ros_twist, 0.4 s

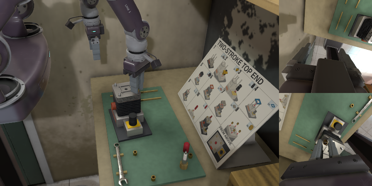R 435 24 176, 0 0 -100, -72 -69 0, 21. L 301 267 220, 0 0 -100, 9 -100 0, 94. Base. Camera 291 -697 677, 17 80 -58, 98 -21 0

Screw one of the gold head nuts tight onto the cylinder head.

right_twist: {linear: {x: 0.000, y: 0.001, z: 0.001}, angular: {x: 0.01, y: -0.01, z: 1.35}}
right_gripper: {position: 0.007}
left_twist: {linear: {x: 0.000, y: 0.000, z: 0.000}, angular: {x: 0.00, y: 0.00, z: 0.00}}
left_gripper: {position: 0.094}
cmd_vel: {linear: {x: 0.000, y: 0.000}, angular: {z: 0.000}}
